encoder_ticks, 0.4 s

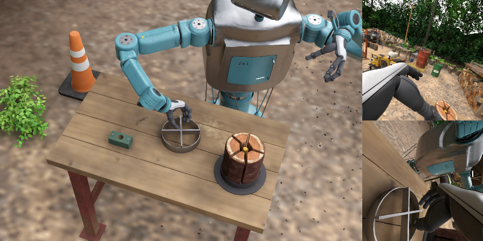R joints 97 82 -85 106 131 -83 -120, 422 -333 873, 29 26 -92, -67 74 0, 36, tips 15 21 124, 21 73 125, 4 73 125. L joints 98 52 -27 133 75 -87 110, 465 138 1208, 31 -82 -49, -95 -29 -11, 96, tips 15 12 123, 21 -106 124, 4 -106 125. Torso joints 178. Base. Camera 1598 -474 2391, -61 7 -79, 8 100 3
3152,2984,1084,3249,3537,1107,683,36,15,21,124,21,73,125,4,73,125,3167,2635,1740,3560,2897,1064,3295,96,15,12,123,21,-106,124,4,-106,125,178,0,0,2048

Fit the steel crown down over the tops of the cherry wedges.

3110,2977,1066,3244,3521,1150,649,37,16,21,124,21,73,125,4,73,125,3167,2635,1740,3560,2897,1064,3295,96,15,12,123,21,-106,124,4,-106,125,178,0,0,2048
